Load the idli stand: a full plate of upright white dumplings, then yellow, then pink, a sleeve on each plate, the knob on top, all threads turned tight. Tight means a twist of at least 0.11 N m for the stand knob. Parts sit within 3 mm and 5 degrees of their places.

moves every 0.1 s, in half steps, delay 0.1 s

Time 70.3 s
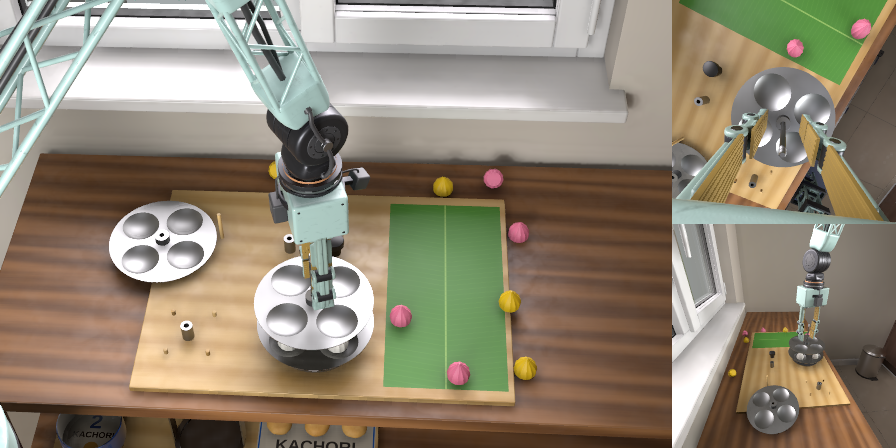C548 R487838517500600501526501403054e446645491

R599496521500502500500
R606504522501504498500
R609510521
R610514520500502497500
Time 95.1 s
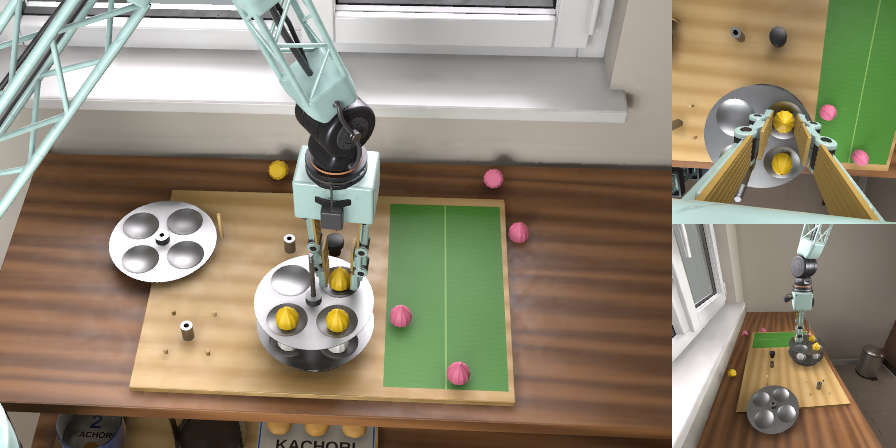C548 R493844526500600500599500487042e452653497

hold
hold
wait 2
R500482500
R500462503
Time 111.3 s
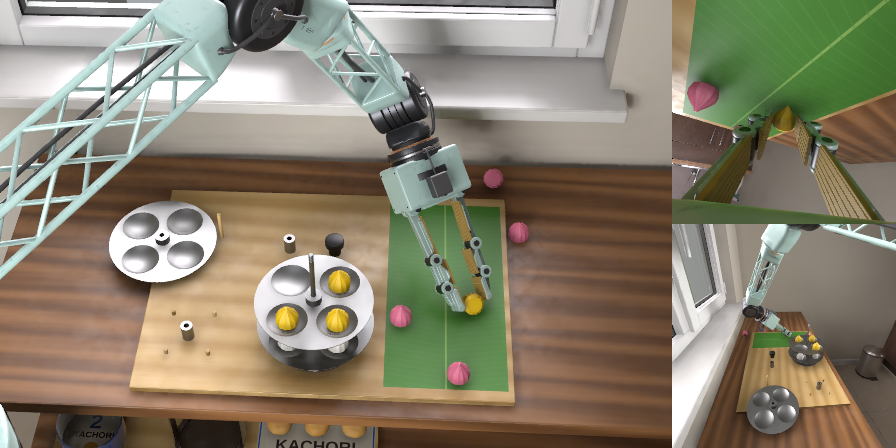C548 R546866533535567435588500548037e465716538

hold
hold
R501496498512500507500
R502490497526500515500
R503484492534500518500
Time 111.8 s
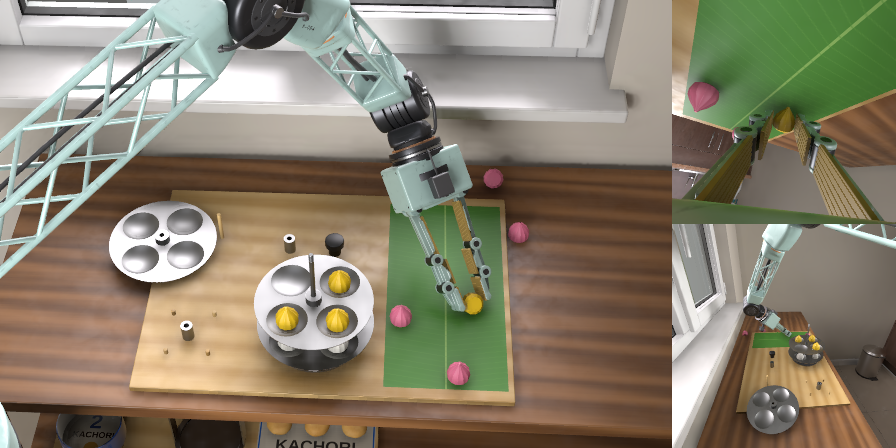C548 R546866533534571438588500548037e465714536

R504488495534500518500
R502490494533500520500
R502488494534502521500
R505490494534502521500
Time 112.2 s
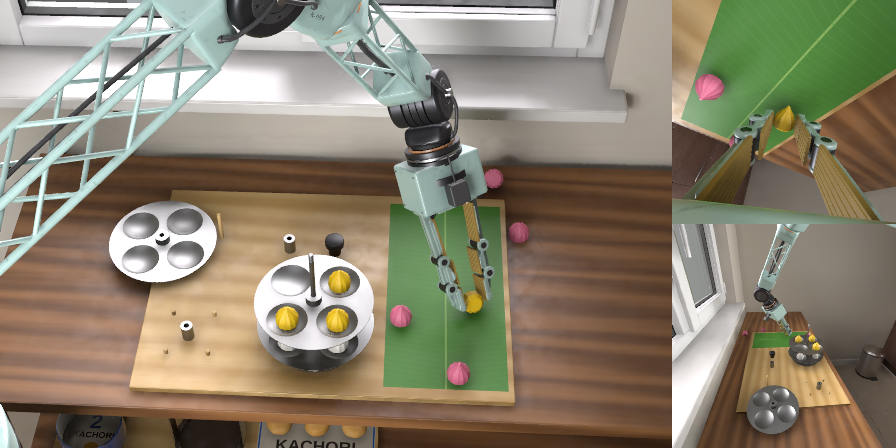C548 R547864532524587457588500548037e469699524

R505492494534500521500
R504492495534500518500
R503492492534502518500
R505494494536502519500
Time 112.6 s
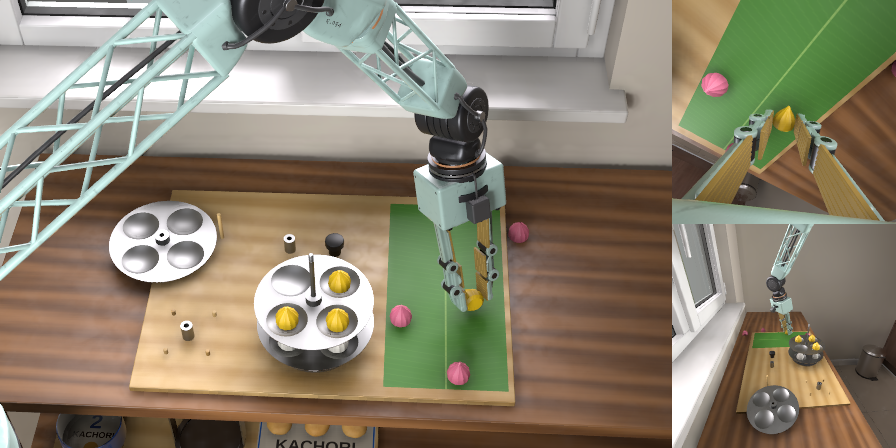C548 R547862531512597478588500548037e474690510

R505496494536500519500
R505498494536500519500
R505498494536500519500
R505500494534500521500
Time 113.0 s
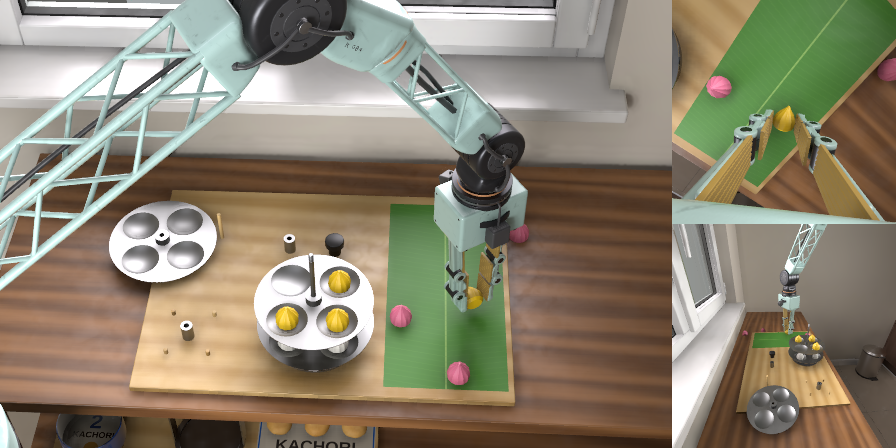C548 R548861530500600501588500548037e480686496

R504500495536500519500
R505502496534500518500
R506502492536500519500
R505504494536502519500
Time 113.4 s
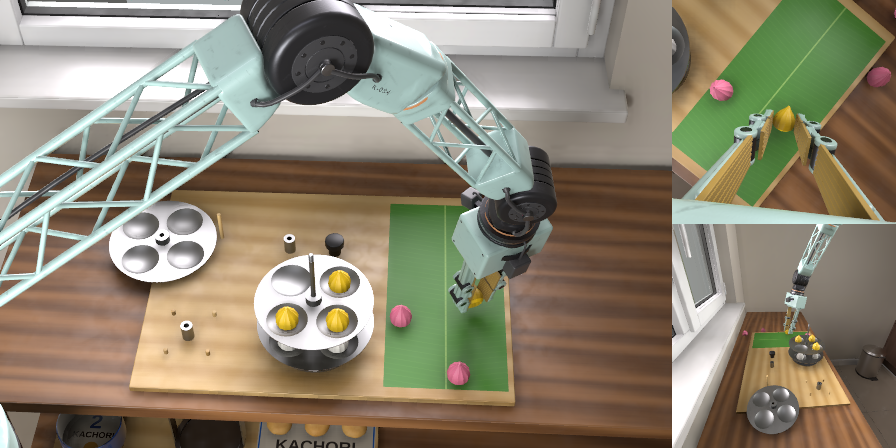C548 R549861529487596523588500548037e488689483

R505506494537502518500
R504506495537500518500
R504508495536500519500
R504508495536500519500
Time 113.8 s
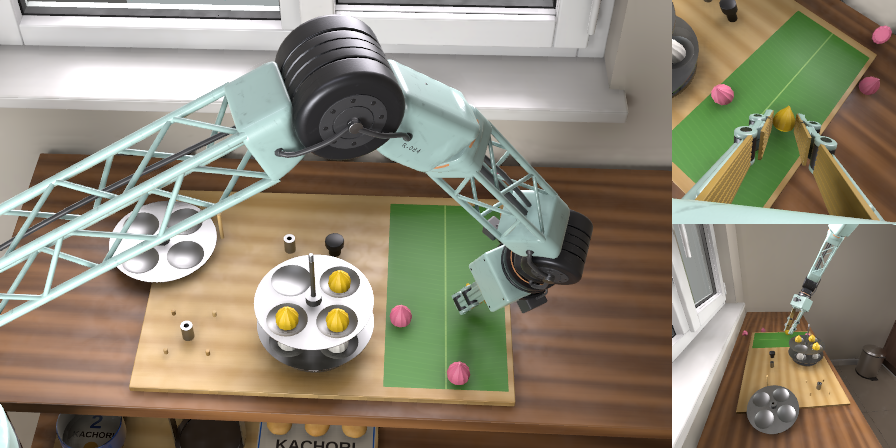C548 R549863527475586545588500548037e497698471

R504510495536500519500
R504512495534502518500
R504512495535502516500
R501512496537502518500
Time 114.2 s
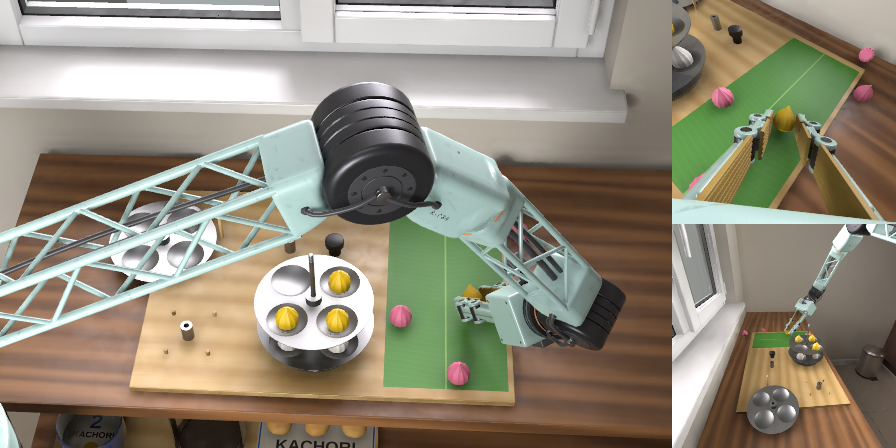C548 R550865527465570563588501548037e505713460

R504514495534502518500
R502512497523502512500
R501508498512502504517
hold
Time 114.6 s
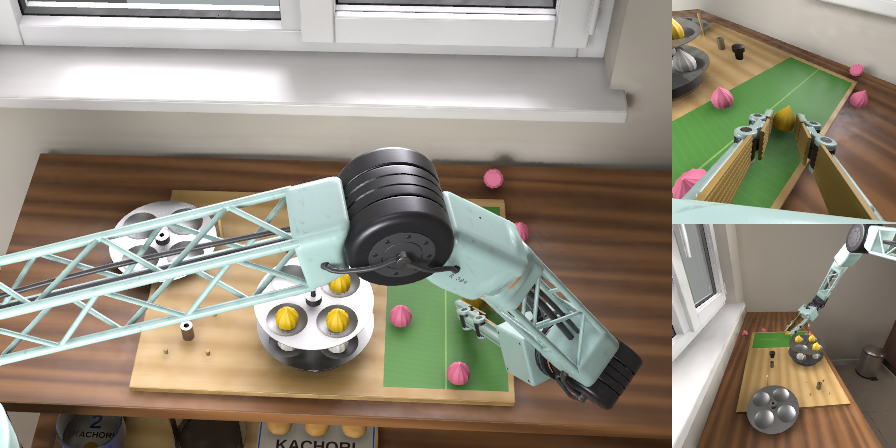C548 R551867526459553574588501548037e511730453

hold
R500500500500500500500
hold
hold
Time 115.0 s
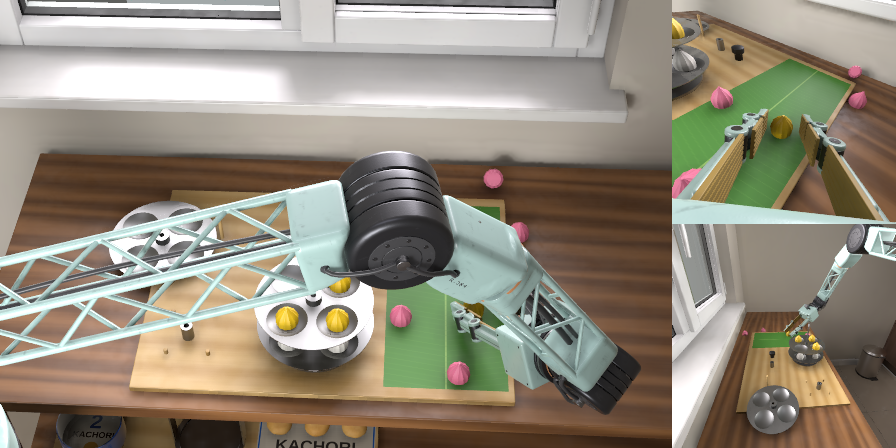C548 R550867526460553575588500548054e511731452

R500500500498500499500
R499494502488500493500
R499488502475500486500
R499480502469500484500
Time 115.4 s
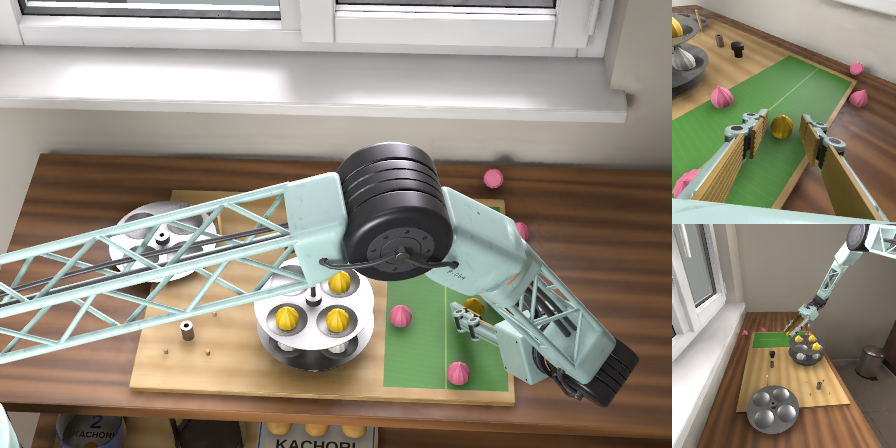C548 R550867526461558572588500547054e511728453

R499484502468500483500
R499484502466498482500
R498484503466498482500
R499484502465498484500
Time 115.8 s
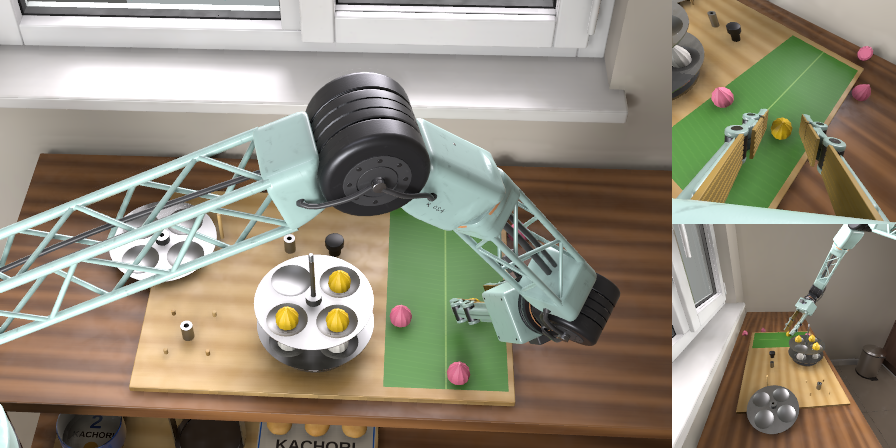C548 R550863526470576557588499547054e504709461

R498486503466498485500
R498484506468500483500
R499486504466500482500
R499486504466498482500
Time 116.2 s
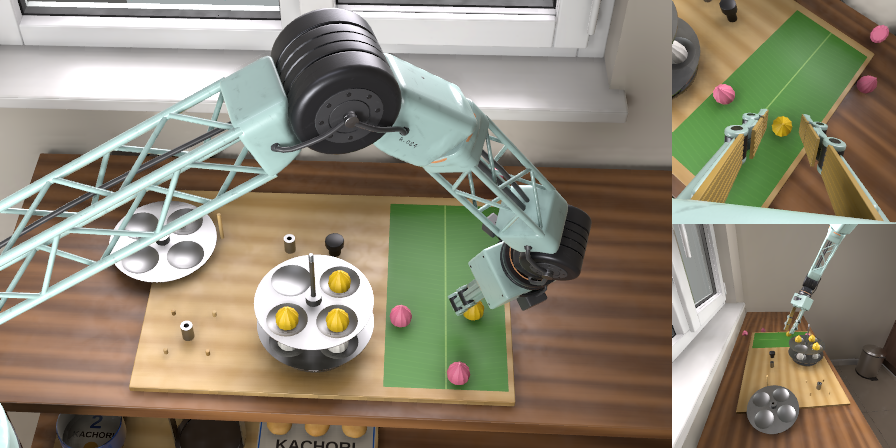C548 R549860527479590539588500547054e495695470

R498488506466498482500
R499488504466500482500
R498488506465500484500
R498488506465500484500
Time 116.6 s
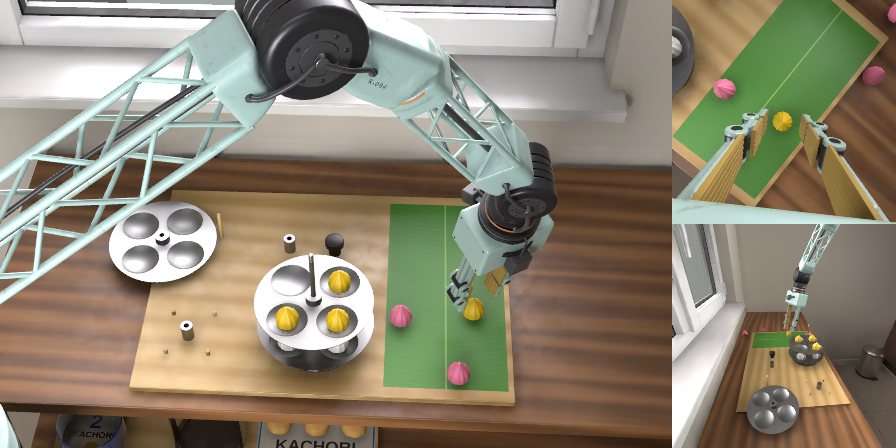C548 R549858528491598518588500547054e487686482

R499488504469500484500
R500492503480500487500
hold
hold
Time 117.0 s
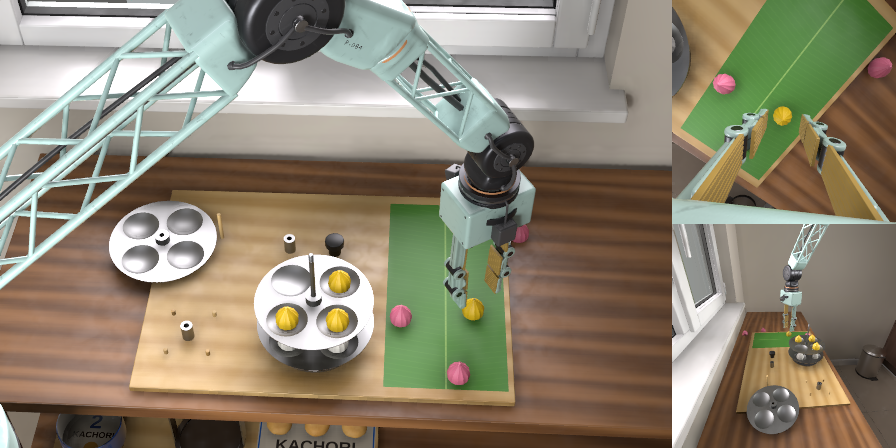C548 R549856528500600501588499547054e480682492

hold
R498524499
R497548498499500502486
R498556499
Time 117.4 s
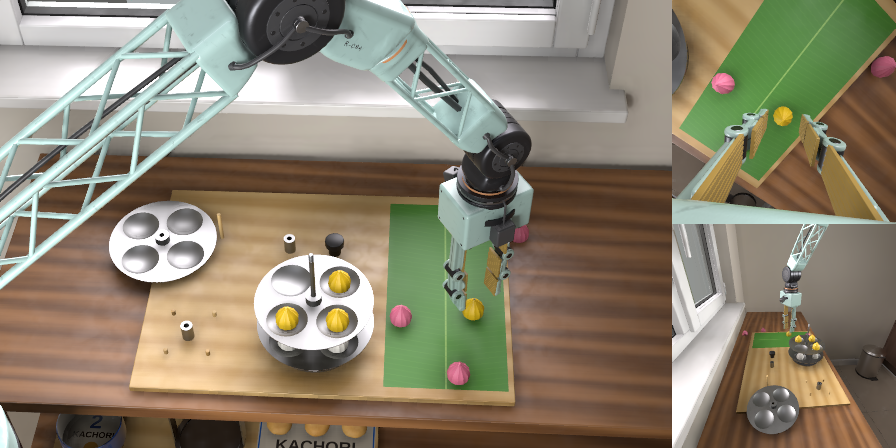C548 R549859528500600500588500547054e480683493

R500542500
R498520499
R500508500
hold
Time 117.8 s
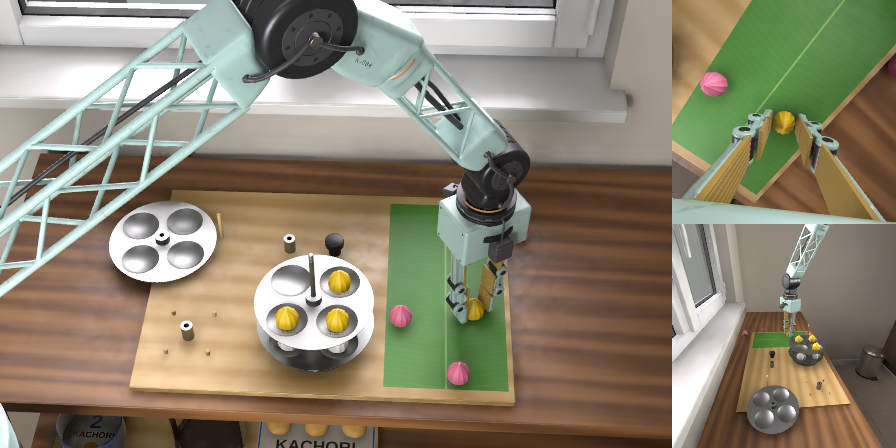C548 R548867528499600500588501547040e483690495

hold
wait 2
R500500500500500500497
hold
hold
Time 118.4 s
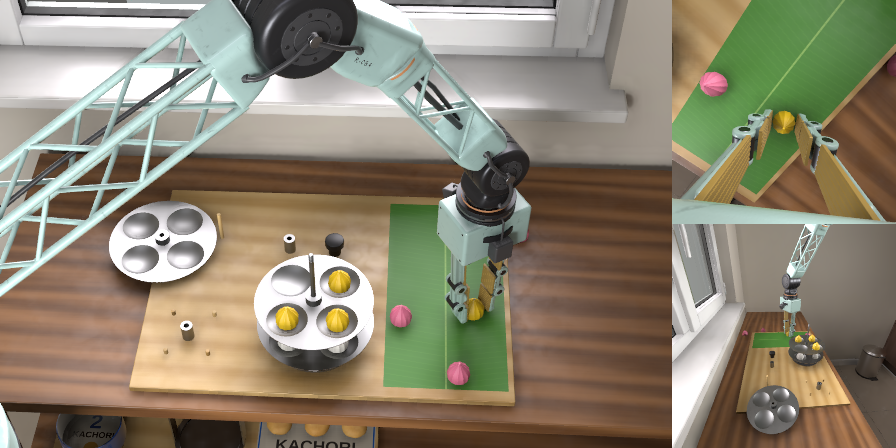C548 R548866528500600500588500547040e483690495

hold
hold
hold
R500482500
R496464499
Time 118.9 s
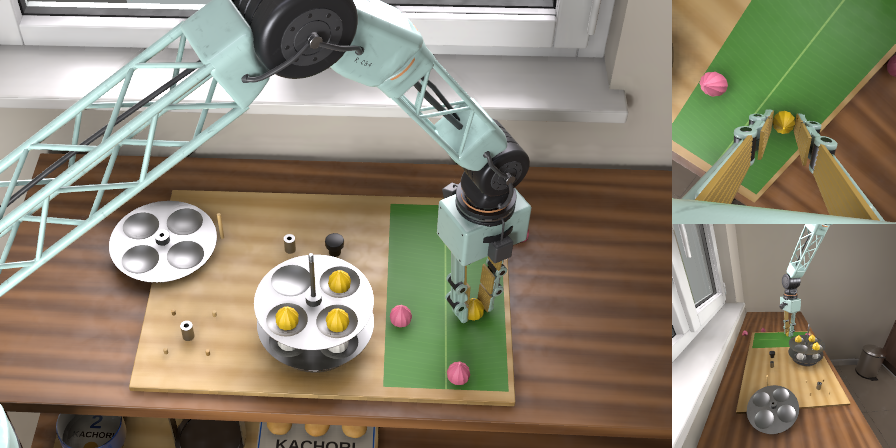C548 R548866528500600500588500547037e483690495

R476446499500504500500
R454440501500508500500
R433432503500512500500
R422430501499514502500
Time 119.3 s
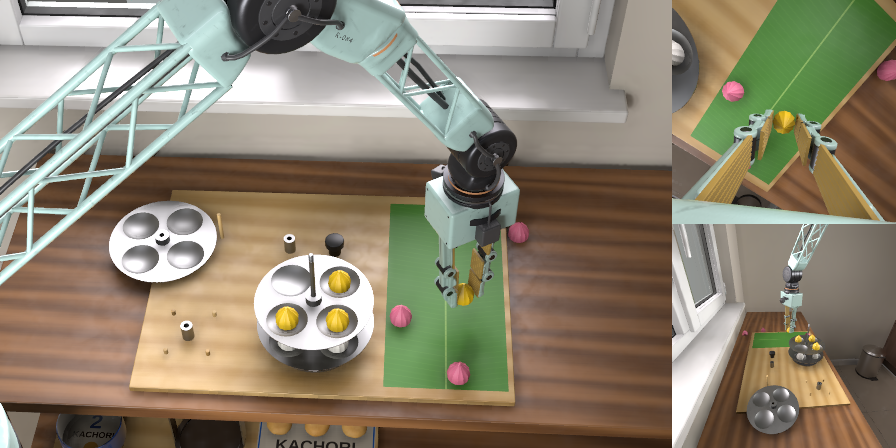C548 R542854528501600500590499544037e477680494

R413434503499516502500
R408436503498518503500
R404440501499518504500
R404446501499518504500
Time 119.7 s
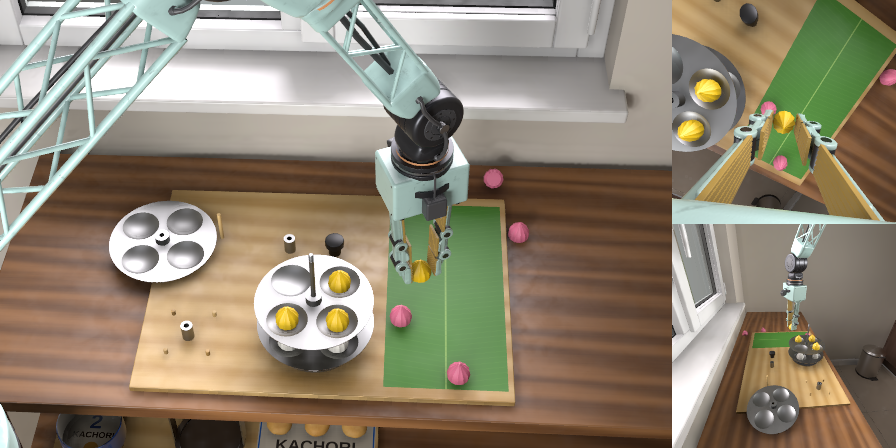C548 R523840529502600501595498532037e463662493

R400454500498518506500
R396462499498518506500
R392474497499516504500
R391484496499516504500
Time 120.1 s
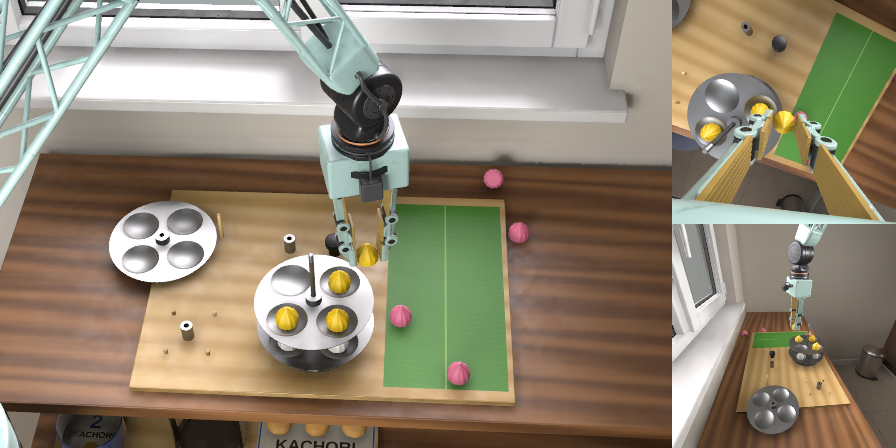C548 R501831529502600501598498519037e449648492

R394506495498516506500
R404526495498514506500
R420544493499512504500
R439552492499510504500
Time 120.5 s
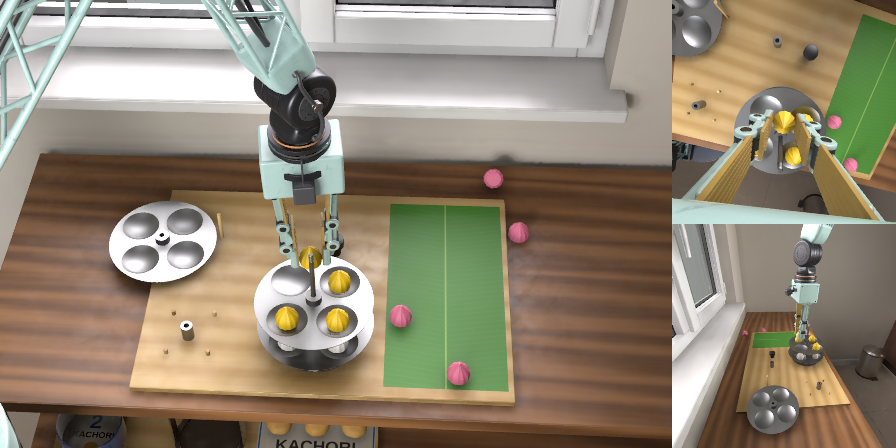C548 R479833528502600500600498508037e439642495

R468538496
hold
R500498500
R500500500
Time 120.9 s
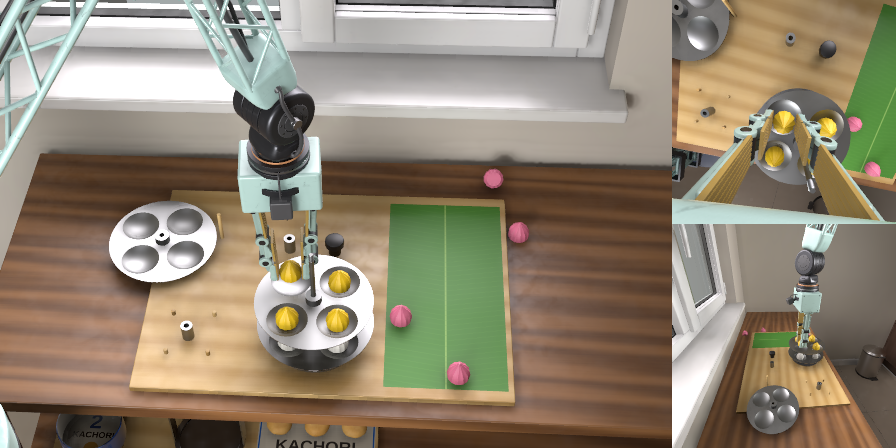C548 R473839527501600500600499505037e439645500

hold
hold
hold
R500514500
R500526500
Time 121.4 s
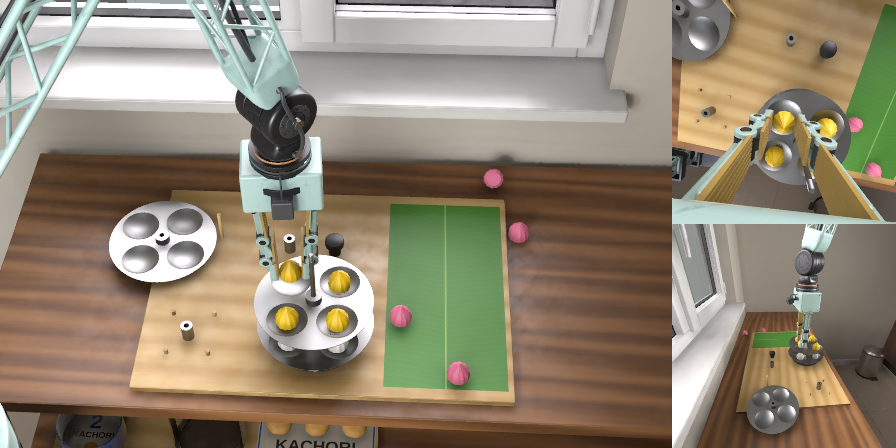C548 R473839527500600500600500505037e440645499

R502526501
R500514500500500500517
hold
hold
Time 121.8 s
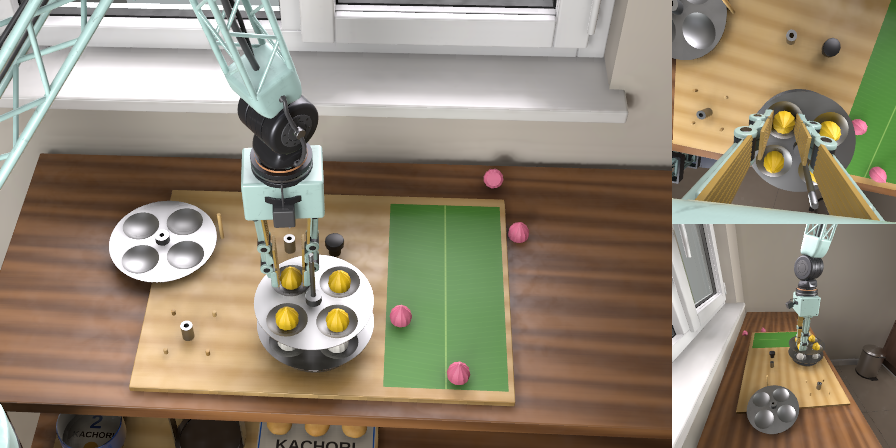C548 R473844527500600500600500505037e443648502

R500500500
hold
hold
hold
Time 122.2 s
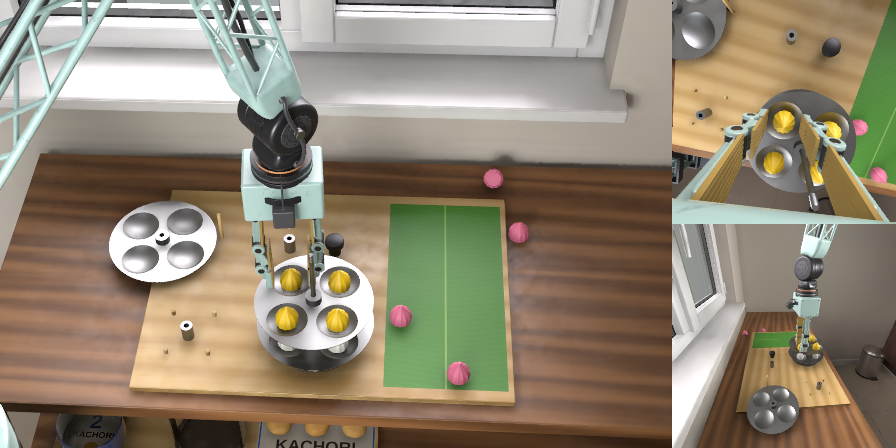C548 R473844527500600500600500505054e443648502

hold
R500480500
R499462504
R497462528
R498478553
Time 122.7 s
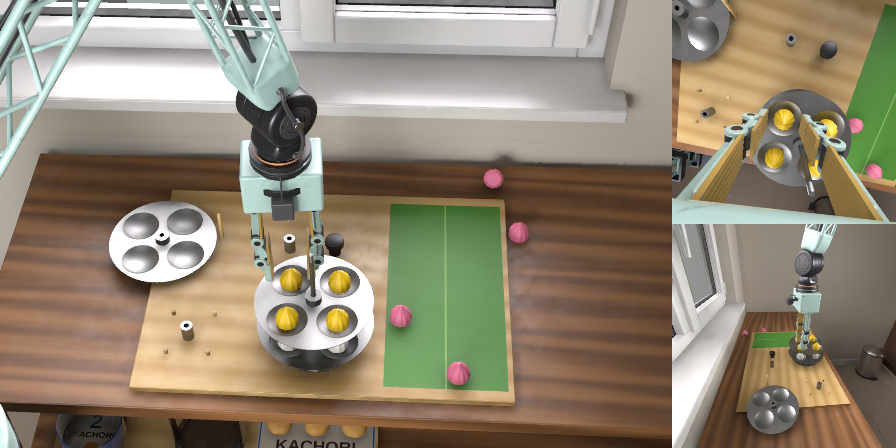C548 R473839528500600500600500505054e440645500

R497496568
R494506568500500500488
R494520568
R494528565
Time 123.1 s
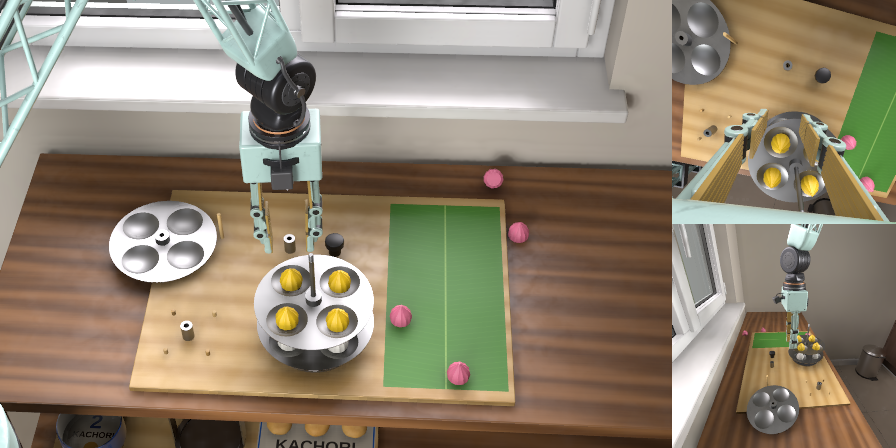C548 R472838542500600499600500504054e436646506

R496536559
R495542556
R493548552
R495552551
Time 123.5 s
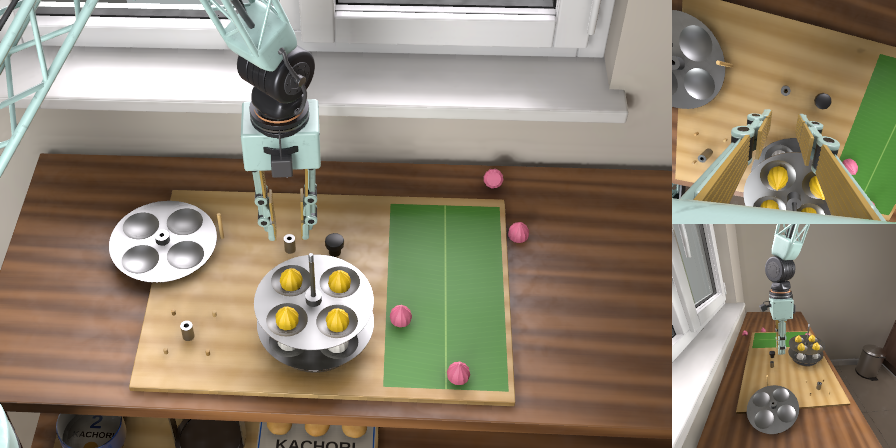C548 R471846555500600499600500505042e436654517

R495556544
R495552536
R499534522
hold
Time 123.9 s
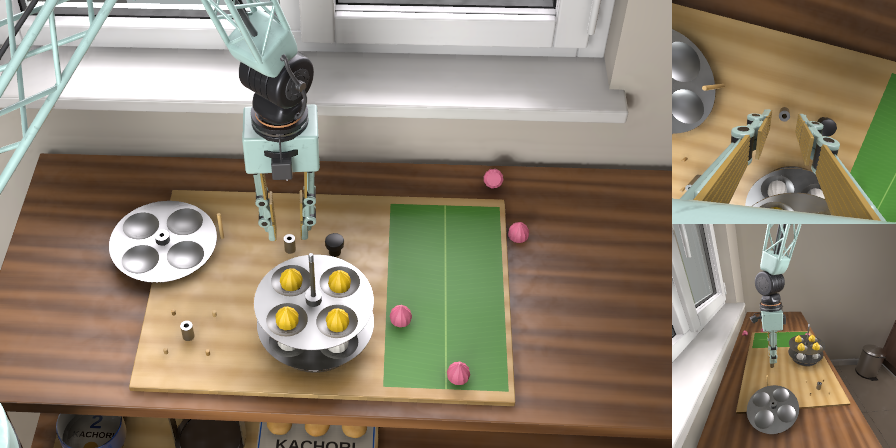C548 R470858564500600499600500505042e438665527

hold
hold
R499518502
R499532502
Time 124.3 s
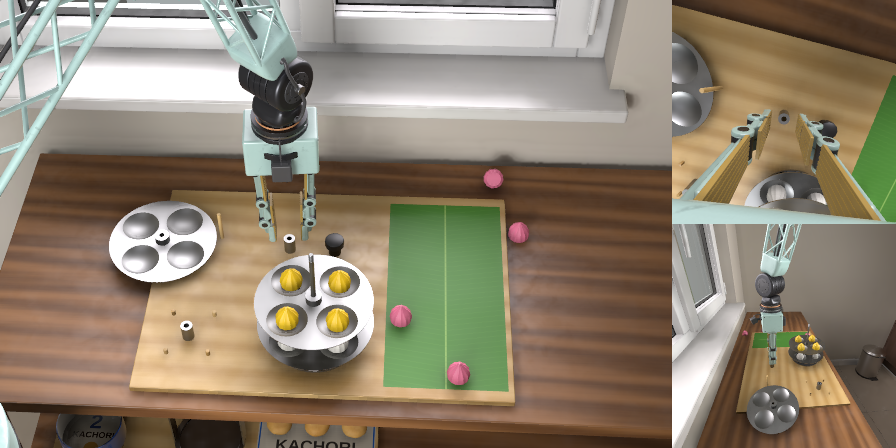C548 R470858564500600500600500505042e439666527

R499538502
R500530500
R500516500
hold
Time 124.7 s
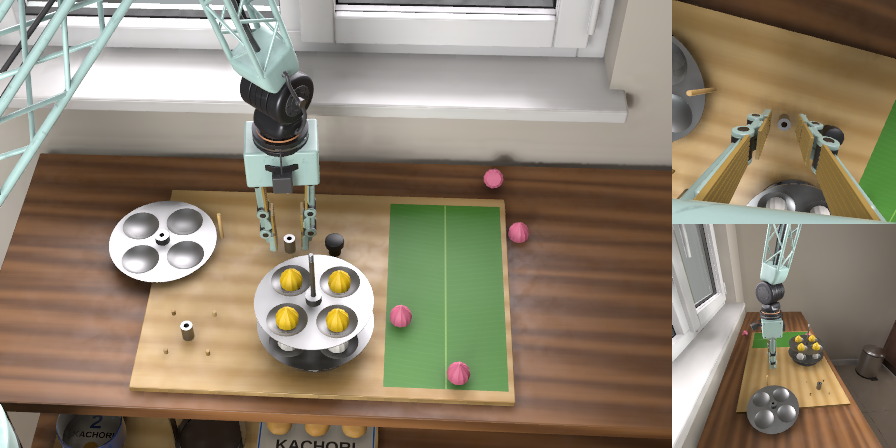C548 R470865564500600500600500505042e441671530

hold
R500498500500500500468
hold
hold
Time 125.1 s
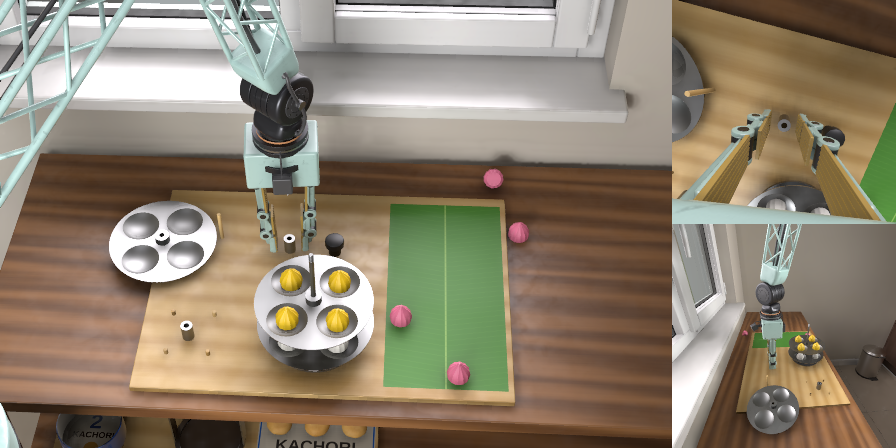C548 R470866564500600500600500505042e441671531

hold
hold
hold
hold
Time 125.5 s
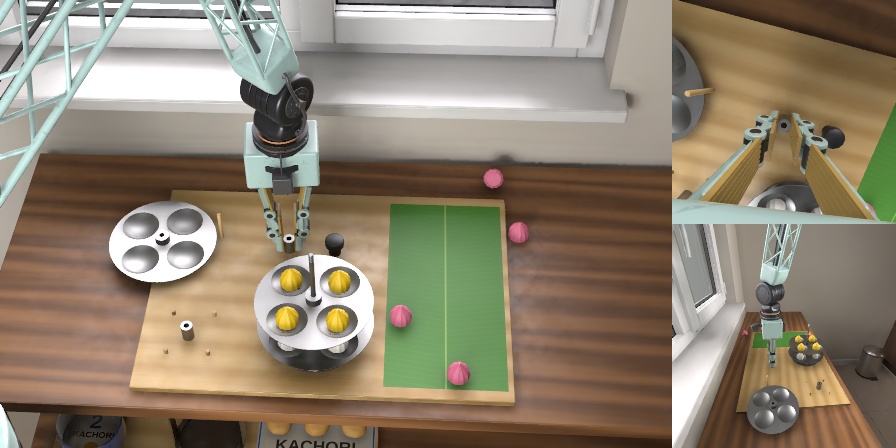C548 R470866564500600500600500505019e441672531

hold
R500482500
R501462496
R504440485
R508428473
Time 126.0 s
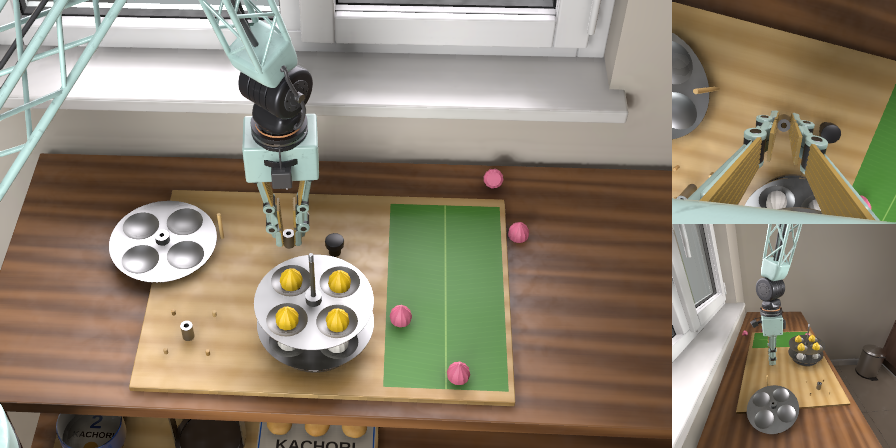C548 R470860563500600500600500505019e440668529

R510418460
R513412452
R515412446
R516412442
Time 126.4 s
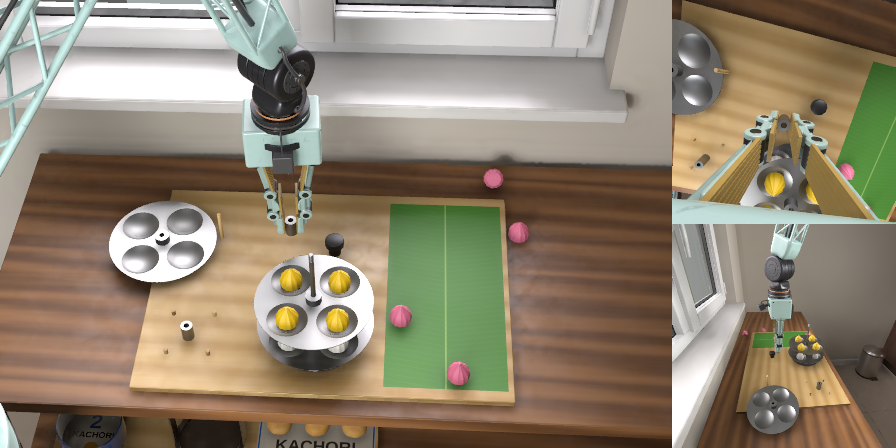C548 R472842555501600501600499505019e436654517

R517412438
R519414434
R520416430
R519420427
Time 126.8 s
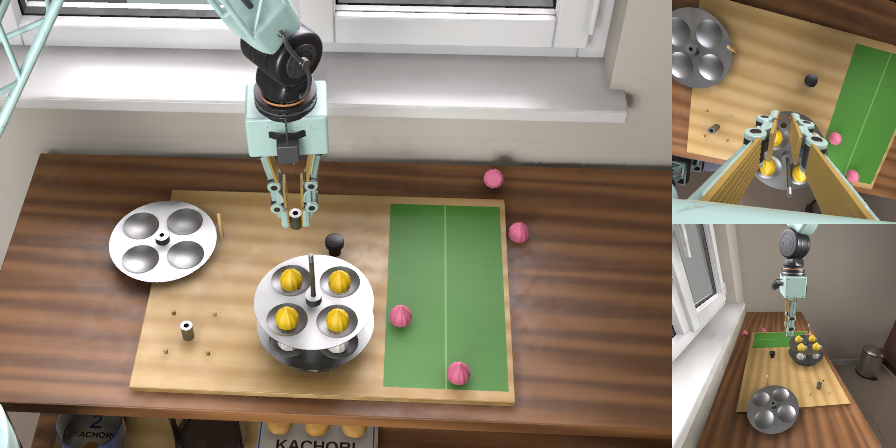C548 R476823541500600502600500505019e431639500

R521430421
R522442417
R524464421
R520484430
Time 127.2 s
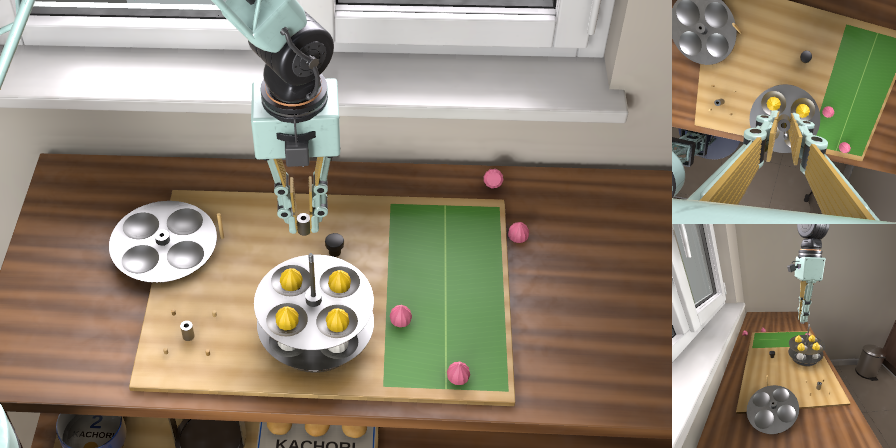C548 R481809524500600502600500505019e426629484

R512510457
R505522486
R502520501
R499508502
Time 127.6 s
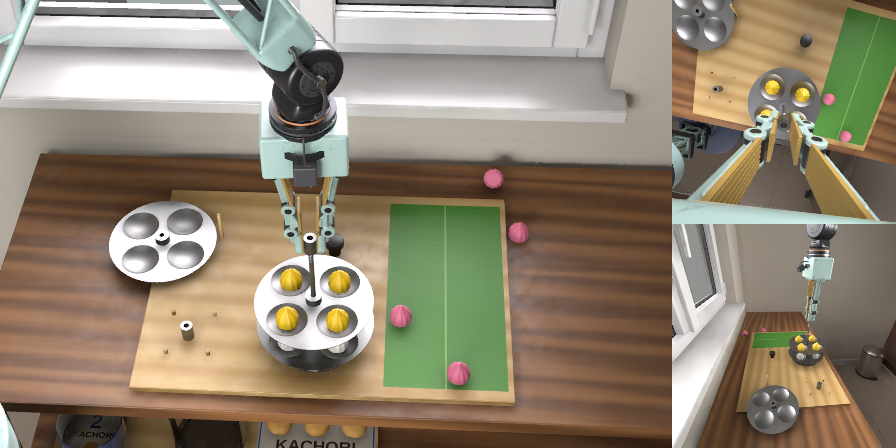C548 R483811516500600500600500504019e428628479

hold
hold
R502506501
R502512501
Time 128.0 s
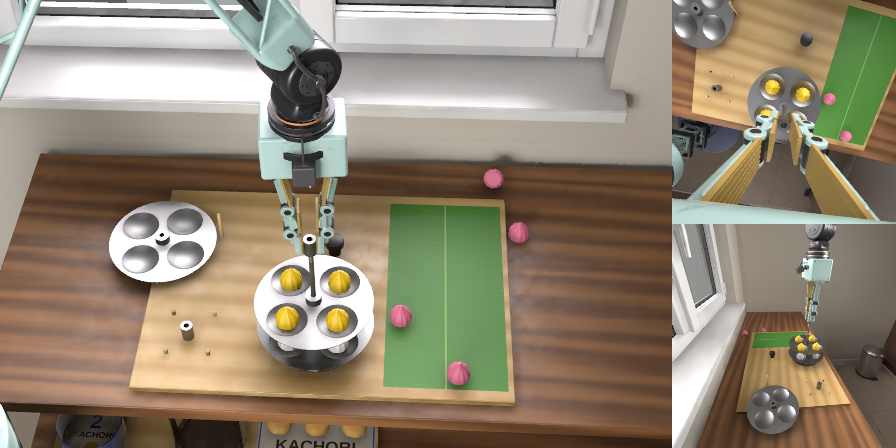C548 R483811516500600500600500505019e429628480

R502518501
R500520500
R500522500
R500520500
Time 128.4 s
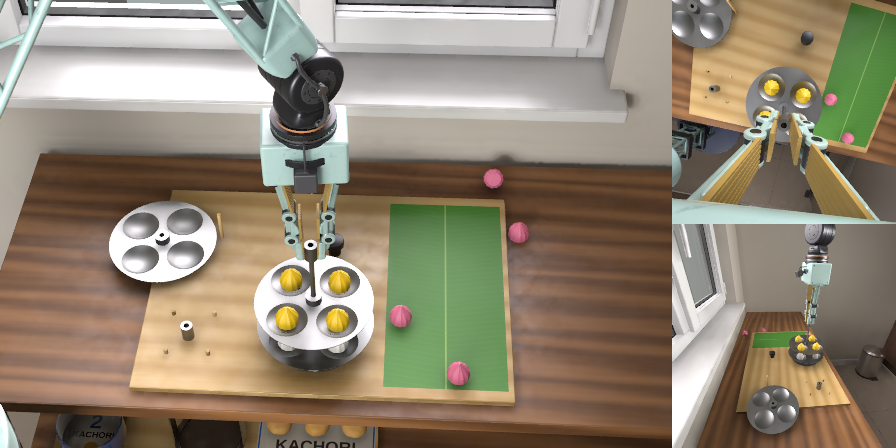C548 R483815517500600500600500505019e431630481

R500512500
hold
hold
R500518500
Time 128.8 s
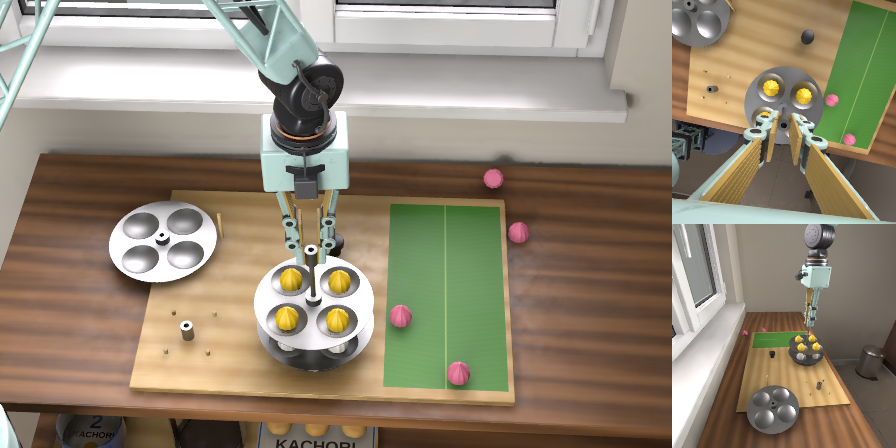C548 R483818517500600500600500505019e433632483

R500540500
R500564500
R498574499
R500570500
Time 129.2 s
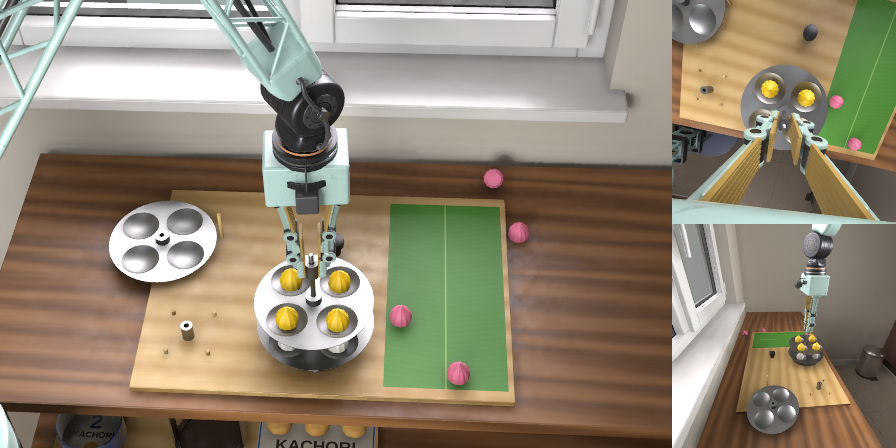C548 R483828517499600500600501505019e438636486

R500554500
R500532500
R499516502501500498515
hold
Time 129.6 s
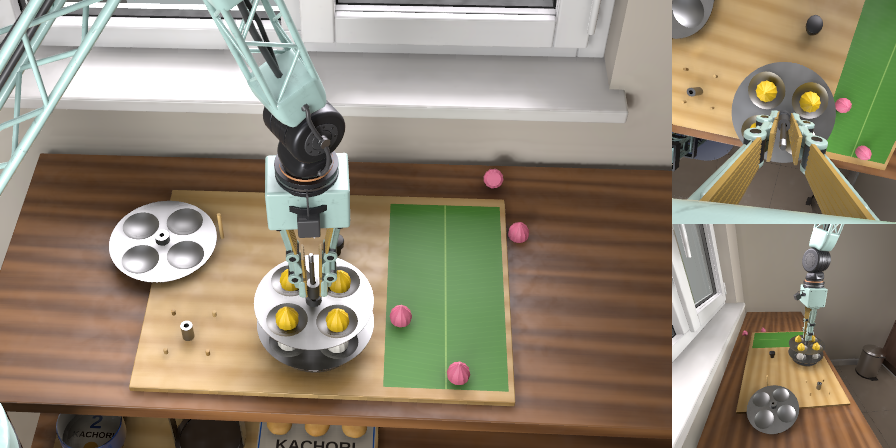C548 R483838517500600500600500505019e445644491

R500502500
hold
hold
hold
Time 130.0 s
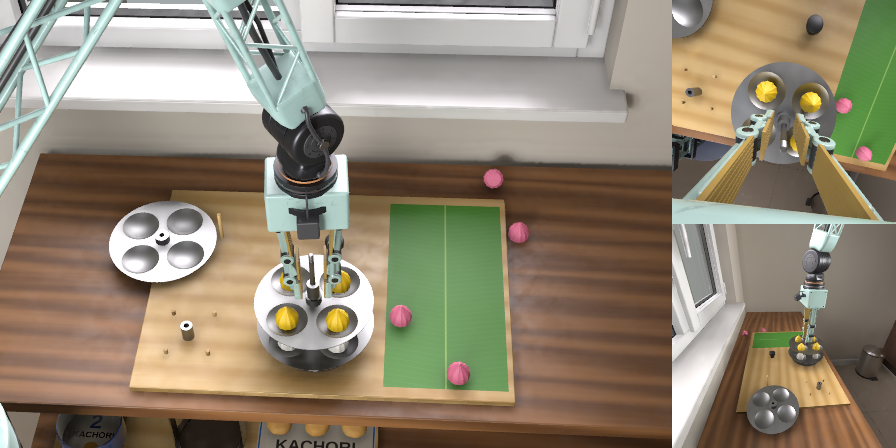C548 R483838517500600500600500505034e446645491

R500480500
R499462504500500500512
R498454533500502500500
R497462565
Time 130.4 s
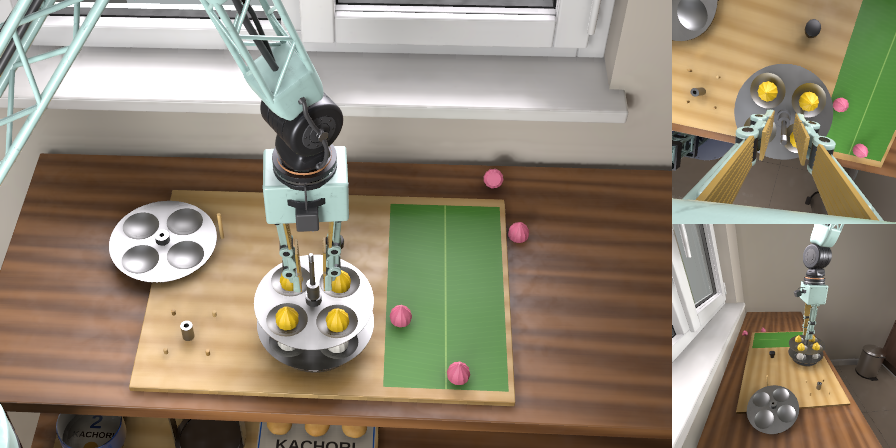C548 R482833518500600500600500504034e443642490

R484476578499504502500
R467488575500506500500
R449500569500508500500
R435508561502508501500
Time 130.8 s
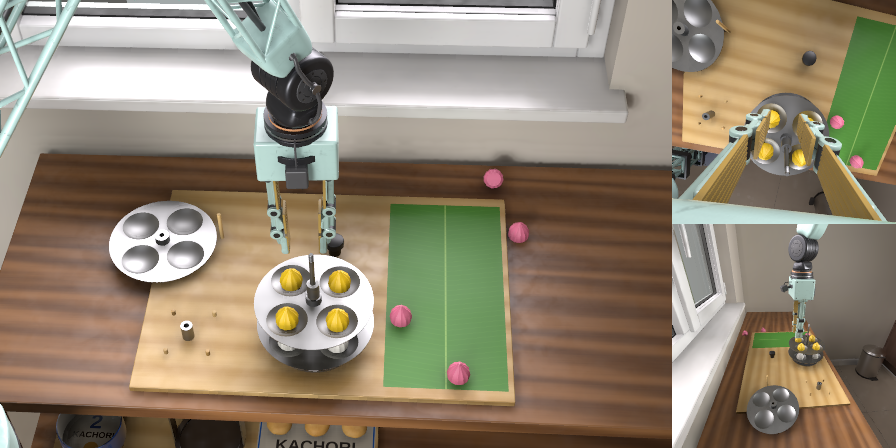C548 R478828534500600499600500500046e435640496

R425514551502508501500
R416520545503510502500
R413524543503510502500
R414524538502510501500
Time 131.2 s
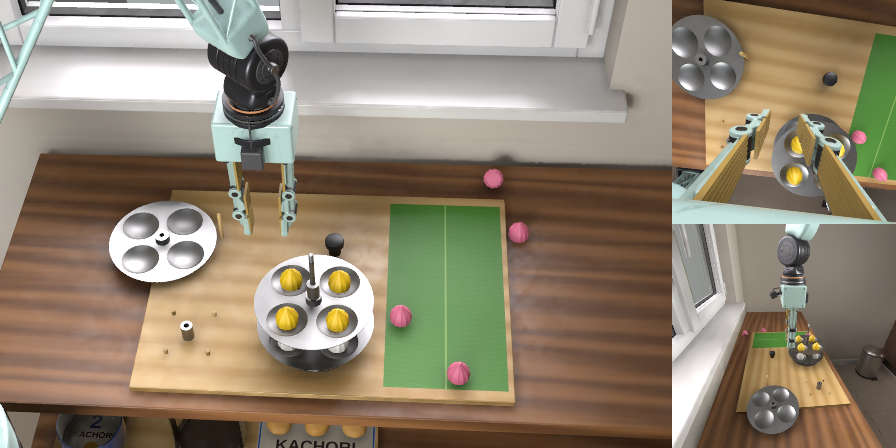C548 R461832545500600499600499493046e427641506

R412528537502510501500
R412530537503510502500
R414534535503510502500
R417538538502510504500
